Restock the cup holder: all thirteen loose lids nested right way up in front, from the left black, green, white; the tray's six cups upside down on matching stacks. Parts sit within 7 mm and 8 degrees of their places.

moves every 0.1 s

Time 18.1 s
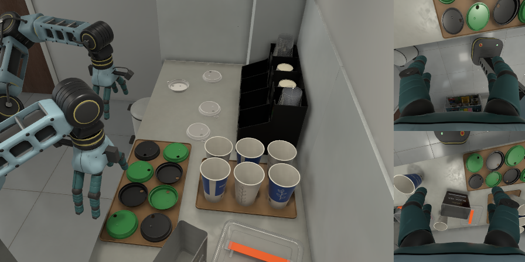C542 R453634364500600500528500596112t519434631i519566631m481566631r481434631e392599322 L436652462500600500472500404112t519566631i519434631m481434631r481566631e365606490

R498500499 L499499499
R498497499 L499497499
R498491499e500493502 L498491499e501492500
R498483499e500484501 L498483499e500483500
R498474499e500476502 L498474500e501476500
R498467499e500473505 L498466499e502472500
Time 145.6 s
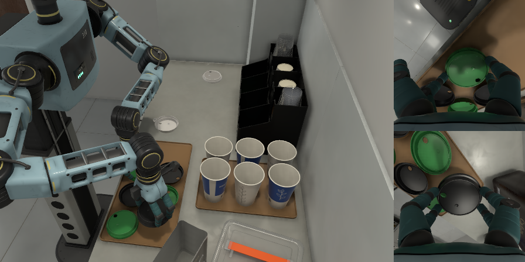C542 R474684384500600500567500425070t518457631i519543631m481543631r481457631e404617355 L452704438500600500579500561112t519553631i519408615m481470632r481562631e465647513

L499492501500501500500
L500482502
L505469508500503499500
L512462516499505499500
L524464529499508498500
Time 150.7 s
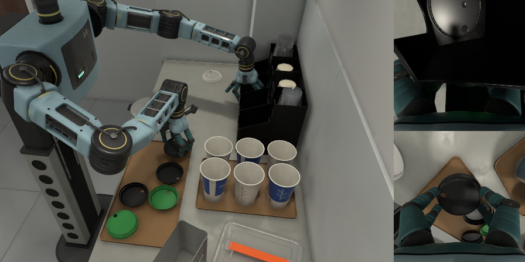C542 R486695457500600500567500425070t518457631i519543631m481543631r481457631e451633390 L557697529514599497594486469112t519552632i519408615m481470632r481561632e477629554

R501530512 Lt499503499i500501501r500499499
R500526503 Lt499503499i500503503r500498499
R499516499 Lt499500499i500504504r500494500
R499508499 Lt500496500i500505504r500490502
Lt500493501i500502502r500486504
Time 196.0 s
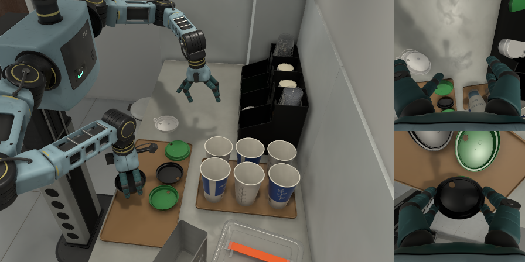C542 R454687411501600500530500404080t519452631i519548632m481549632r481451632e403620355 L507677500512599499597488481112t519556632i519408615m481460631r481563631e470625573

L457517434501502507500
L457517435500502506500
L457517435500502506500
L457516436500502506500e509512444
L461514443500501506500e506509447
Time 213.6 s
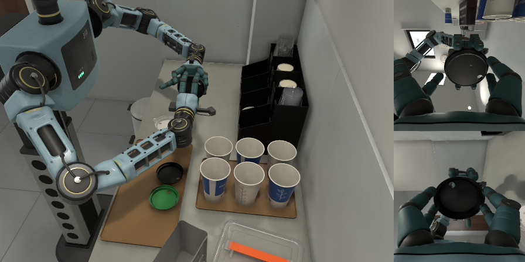C542 R499652480514500599499600500080t520452631i519548632m481549632r481451631e431651379 L496654485487500401599500487112t518555631i519408615m481462631r481562631e447642591

Lt500498500
Lt500499500m500506499
Lt500498500m500509499
Lt501497500r500498500
Lt501496500m500509499r500497501
Lt501495500
Lr500496501
Lt499496501r500496501
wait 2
Rt499502500i500496500m500495500r500504500
Rt500501500i500501500m500501500r500501500
Rt500498500i500502500m500502500r500498500
Rt500496500i500504500m500504500r500496500
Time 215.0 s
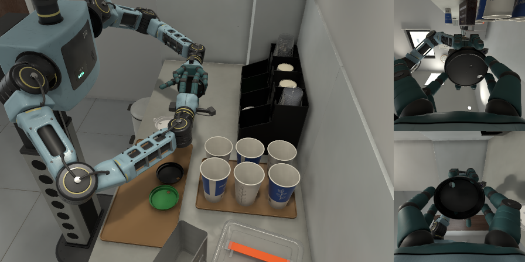C542 R499652479514500599499600500083t519451631i519550631m481551632r481450631e431651378 L496654486487500401599500487112t519552631i519408615m481470632r481560631e447641591

Rt500492500i500506500m500506500r500493500
Rm500505500r500495500
Rt499497500m500502500
hold
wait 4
R497499483t500498501i500503500m500503500r500498500
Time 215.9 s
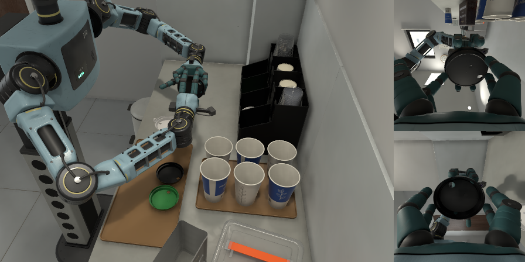C542 R499652480514500599499600500095t518444631i519556632m481555632r481444631e431651379 L496654485487500401599500487112t519552631i519408615m481470632r481560631e447641591

R495500467499500500500t500498500
R492501457497500499500
R491503456494500497500 L499499501
R490507461489499494500 L500500511
R491511467483498492500 L503500522501500500500e496489508
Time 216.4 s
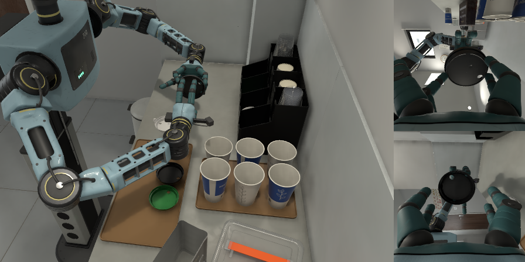C542 R497653465514505599502600494100t518442631i519559631m481559632r481442631e424647371 L496654486487500401599500487112t519552631i519408615m481470632r481560631e447641591

R491512471480497490500 L509501531507498498500
R490514473478497489500 L514501534513496495500
R490514474477496489500 L518502535518495493500
R490514474477496490500 L519502534521494493500
R490514473477495490500 L520503534522494493500
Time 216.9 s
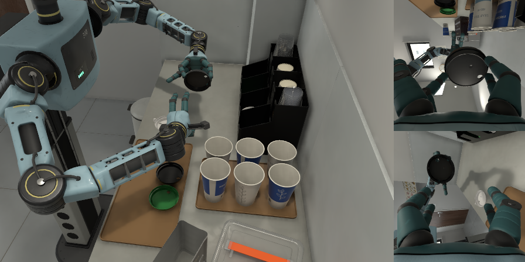C542 R493659454513532594517593466100t518442631i519559631m481558632r481442631e420638364 L502655499492517402600496491112t519552631i519408615m481470632r481560631e444632597

R491514473477494490500 L521503533522494493500
R490515473477493490500 L521503533522495492500
R491515474477493491500 L521502533523495492500
R491515474478492491500 L521502534523495492500
R490515474478491492500 L521502533523495493500
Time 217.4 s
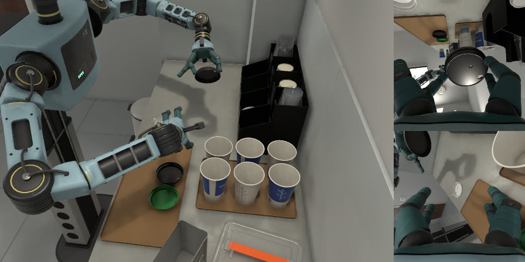C542 R490665444512556582531577444100t518442631i519559631m481558632r481442631e417631360 L510657511501544410599488496112t519552631i519408615m481470632r481560631e443625599

R490515474477490493500 L521503533523495493500
R491514474477490493500 L521503533523495493500
R491515475477490494500 L521503533524496493500
R491515474478489494500e501491498 L521503532524496494500
R490515475478488495500e502490498 L521503532524496494500
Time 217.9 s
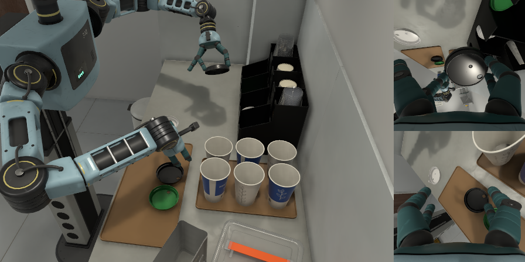C542 R486673432508579560548550428100t518442631i519559631m481558632r481442631e416627359 L520659527513571431598479496112t519552631i519408615m481470632r481560631e445621599

R490515474478488495500e502493499 L521503532524497494500
R491515475478488496500e503496500 L521503532524497494500
R491515475478487497500 L521504532524497494500
R491515475478487498500 L521504532524497495500
R490515475478487498500 L521505531524497495500
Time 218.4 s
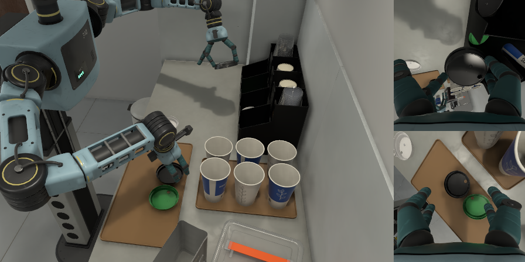C542 R483679423505592538561527426100t518442631i519559631m481558632r481442631e417625359 L529661539521587455596474493112t519552631i519408615m481470632r481560631e449620597

R490516475478487499500 L521504531524497495500
R490516475478486500500 L520505531524498495500
R491516475479486501500 L520504530524498496500
R491514477480487501500 L518504527522498497500
R494510483485491501500 L513503519516498498500
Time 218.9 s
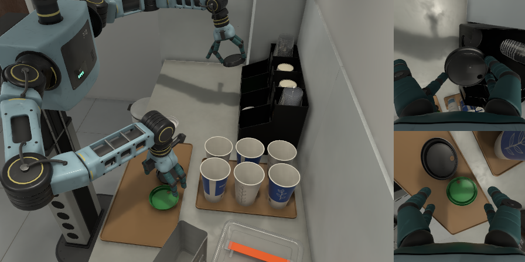C542 R480685412501599510575506434100t518442631i519559631m481558632r481442631e419625360 L538663553527595485595471487112t519552631i519408615m481470632r481560631e454619593

R496505491
hold
hold
hold
hold
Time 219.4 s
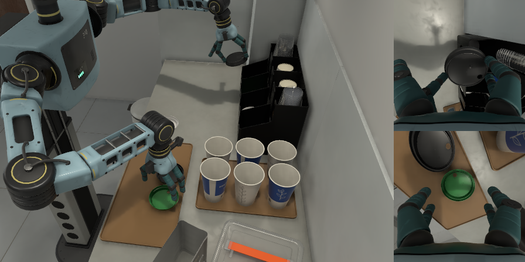C542 R479687408500600500579499438100t518442631i519559631m481558632r481442631e419626360 L540664557529596496595471486112t519552631i519408615m481470632r481560631e456619592

hold
R497514500t500503500i500498500m500499500r500503500 L513503498
R496528501501499500500t500506501i500492501m500493501r500508501 L528506496
R496538500t500502500i500499500m500499500r500502500 L541509494
R497540500t500499500i500500499m500499499 L547513492500501499500
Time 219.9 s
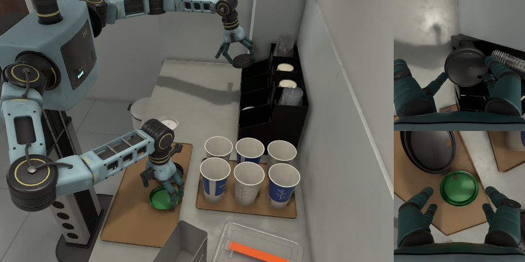C542 R478694409500600500579500439092t518446631i519554632m481555632r481446632e419628360 L548666556528596496595472485112t519552631i519408615m481470632r481560631e461620587

R498535500500500500500 L540524493
R498527500 L529535495
R497517501 L516545498
L506550499501499499500
L502550500502500503500
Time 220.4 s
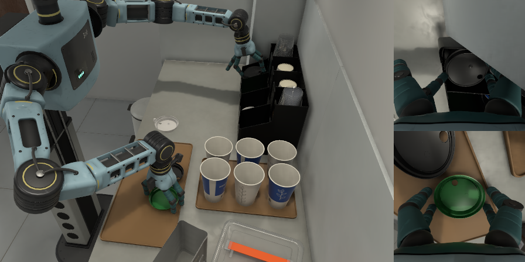C542 R478705409500600500579500439096t518444631i519557631m481556631r481445631e420631362 L559682554528596496595472485112t519552631i519408615m481470632r481560631e469624575

L502547500502500507500
L501539499502500508500
Ri500499501 L500530499501500507500
L499519499
hold
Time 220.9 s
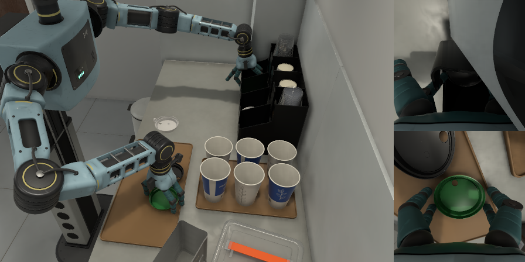C542 R478705409500600500579500439097t518444631i519557631m481556631r481445631e420631362 L560695554519598497597481484112t519552631i519408615m481470632r481560631e474629564

hold
Ri500498500
hold
hold
Lt500507500m500487500r500503500
Lt500511499m500483500r500502501
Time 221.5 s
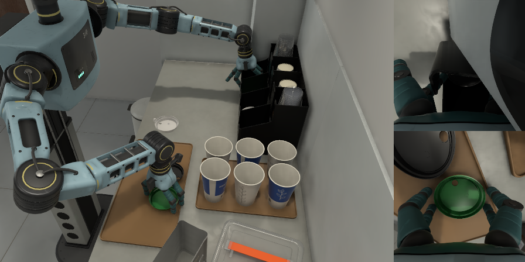C542 R478705409500600500579500439096t518444631i519556631m481556631r481445631e420631362 L560696554519598497597481484112t519556631i519408615m481468632r481562631e474629563

Lt500513498m500482499
Ri500498501 Lt500502499m500483498r500502500
Lt500495500m500499499r500501499
Lt500493501m500506500
Lm500508500
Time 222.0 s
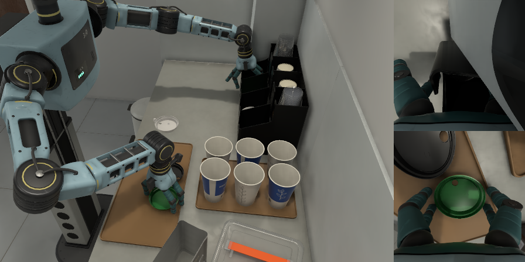C542 R478705409500600500579500439096t518444631i519556631m481556631r481445631e420631362 L560696554519598497597481484112t519558631i519408615m481456631r481563631e474629563

Lt500498501
Lm500503500
Lt500499500
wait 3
Rt500506500i500493500m500493500r500505500 L489501498504499500500
Rt500512500i500488500m500488500r500511500 L482504496506499501500
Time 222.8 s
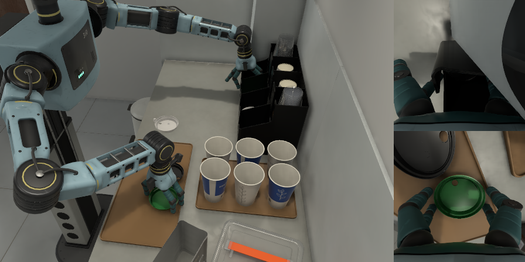C542 R478705409500600500579500439091t518447631i519555631m481552631r481447631e420631362 L559696554519598499597481484112t519556631i519408615m481460631r481563631e474629563

R499500500t500506500i500496500m500498500r500503500 L481509496506499501500
Rt500503500i500492501m500493501r500506500 L487512498
Rt500505501i500488501m500487501r500509501 L493512499
L498509499
Ri500490501m500489501
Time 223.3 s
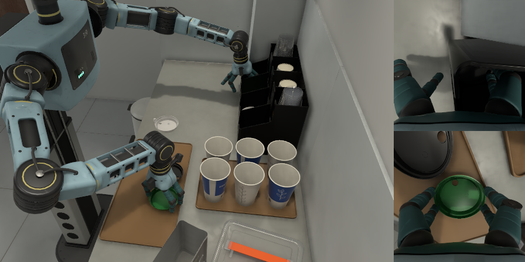C542 R478705409500600500579500439082t519451631i519550631m481549631r481452632e420631362 L556700553518598504597483484112t519556631i519408615m481460631r481563631e472631567

L500502500
L501500500
R498499500 L501500500r500499501
R498493500
R499485500 L498499500
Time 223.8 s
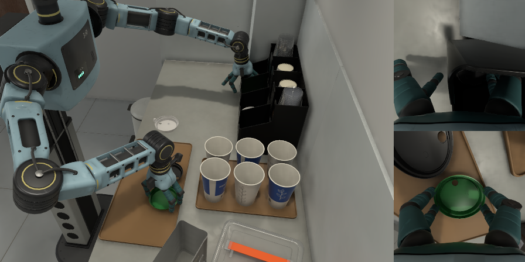C542 R477704409500600500579500439082t519451632i519549631m481549632r481452632e420631361 L556701553518598503597483484112t519556631i519408615m481460631r481563631e472631566

R499472500 L496499500
R499462500
R499458501 L496500500
R499461500
R499473500 Lr500498500
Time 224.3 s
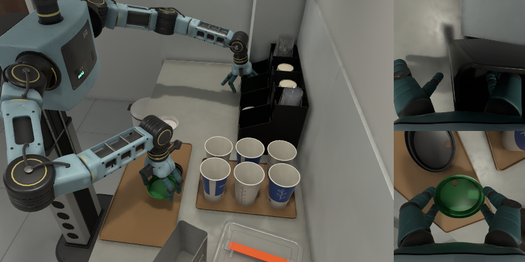C542 R477690409500600500579500439082t519451632i519549631m481548632r481452632e419627360 L556701553518598504597482484112t519556631i519408615m481460631r481564631e472631567

hold
Lr500497500
hold
Lr500498501
hold
L498491501r500499502
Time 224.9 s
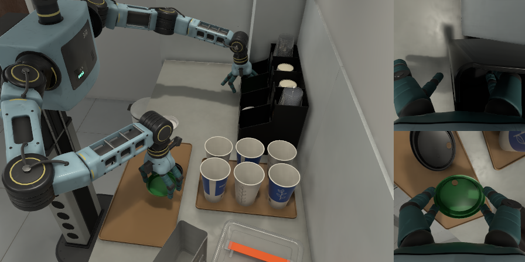C542 R477687409500600500579500439082t519451632i519549631m481548632r481452632e419626360 L556701553518598503597482484112t519556631i519408615m481460631r481563631e472631567

L498478502499501499500r500499502
L499461504496501495500r500500501
L498448507493501491500r500501499
L497439507493501490500
L497435504495500493500
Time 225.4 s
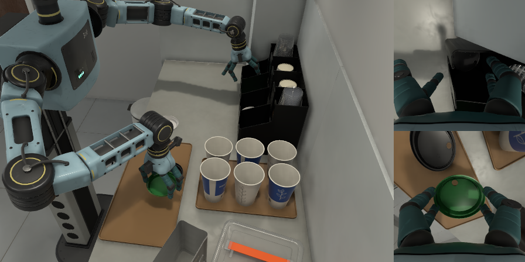C542 R477687409500600500579500439082t519451632i519549631m481548632r481452632e419626360 L555684554527596498595473485112t519556631i519408615m481460631r481563632e468627577

L496438496497500496500
L495447487
L495462485
L496478489
hold
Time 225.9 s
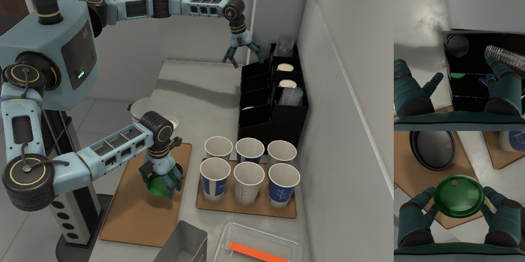C542 R478688409500600500579500439082t519451632i519549631m481548632r481452632e419626360 L554667551529596496594471485112t519556631i519408615m481460631r481563631e466621580

hold
hold
hold
hold
hold
R504491515510507499500 L481495501
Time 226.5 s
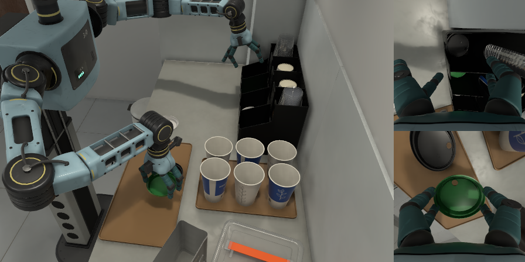C542 R478687409500600500579500439082t519451632i519549631m481548632r481452632e419626360 L554666550529596496595471485112t519556631i519408615m481460631r481563631e467620580

R509483530521514499500 L462491500498500500500
R513474547532521500500 L447487492489501502500e467494537
R516469557539525501500e501501500 L442487479477503504500e462496536
R518466563543527504500 L443488465465504507500
R521465565545527507500 L447489454457506509500
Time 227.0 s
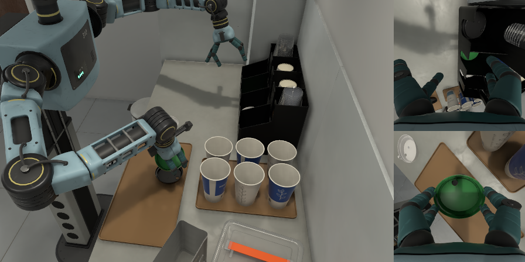C542 R483678427504592538561528426082t519451632i519549631m481548632r481452632e419626360 L537662545527594477595470489112t519556631i519408615m481460631r481563631e454619593

R521465565547525510500 L450490447453506511500
R521466565548524513500 L452490444451507513500
R521466566548521515500 L452490443450508514500
R521466566548519518500 L453489443450508515500
R521466566548515520500 L453490443450509515500
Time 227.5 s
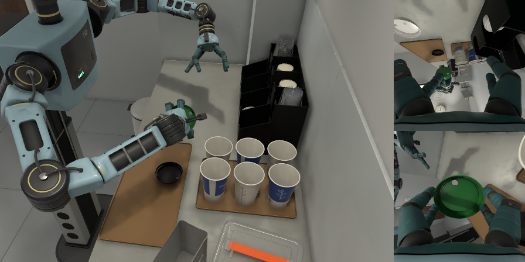C542 R492663458511548587525584451082t519451632i519549631m481548632r481452632e423635364 L515658519506558419599484495112t519556631i519408615m481460631r481563631e444623599

R520467565548512521500 L455491443451509516500
R518471559543509520500 L456492443452511516500
R516476549537506517500 L460493443456511515500
R510484532525504511500 L469494446468508511500
R505491517 L478496450481504507500
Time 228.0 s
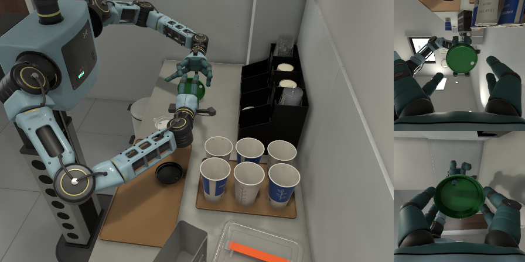C542 R499652478513503599501600497082t519451632i519549631m481548632r481452632e429651378 L499654496487505401599499487112t519556631i519408615m481460631r481563631e444636595

L485497457
L490498466
L494499478
hold
hold
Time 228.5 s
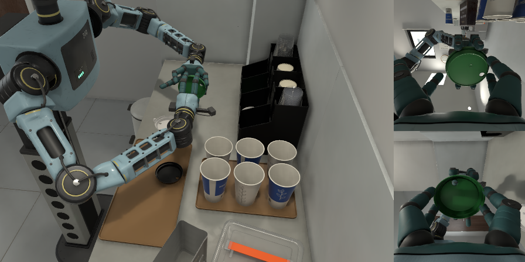C542 R500651479514500599500600500082t519451632i519549631m481548632r481452632e429653380 L496654485486500401599500486112t519556631i519408615m481460631r481563631e447641591

hold
hold
Lr500499500
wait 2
R497497487 Lr500498501
R495493473
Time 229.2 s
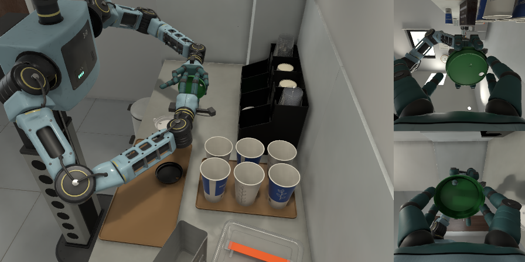C542 R499651477514500599500600500082t519451632i519549631m481548632r481452632e429653379 L496654486486500401599500486112t519556631i519408615m481460631r481563631e447641591

R492490457e483487477 Lr500499500
R491487447 Lr500501500
R491486441
R490485440
R491486447
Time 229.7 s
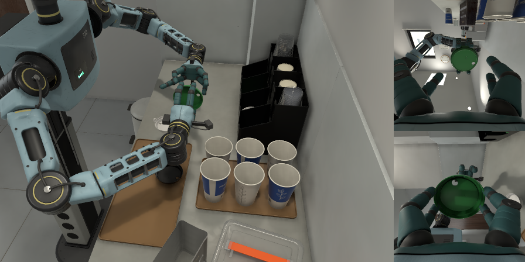C542 R496646456515500599500600500082t519451632i519549631m481548632r481452632e420647369 L496654485486500401599500486112t519556631i519408615m481460631r481563631e447641591

R493489457
R495492473
R497496486
hold
hold
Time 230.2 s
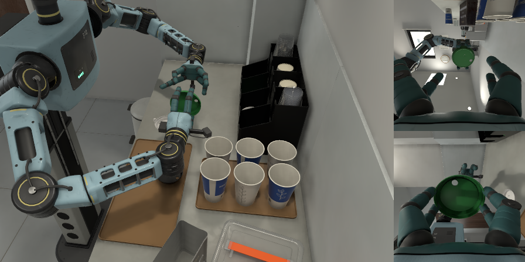C542 R495644447515500599500600500082t519451632i519549631m481548632r481452632e415644365 L496654485486500401599500486112t519556631i519408615m481460631r481563631e447641590

hold
L499499499
L500498498
hold
L500499499
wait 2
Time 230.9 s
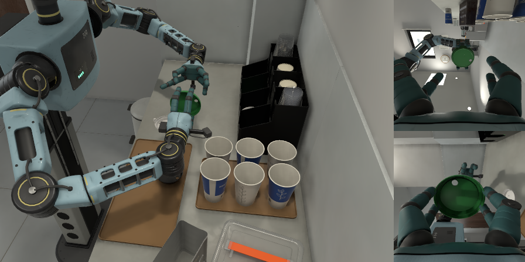C542 R495644447514500599500600500082t519451632i519549631m481548632r481452632e415644365 L497654485486500401599500486112t519556631i519408615m481460631r481563631e448641590

Lt500497500m500508500r500497500
Lm500513500
Lm500512500
hold
hold
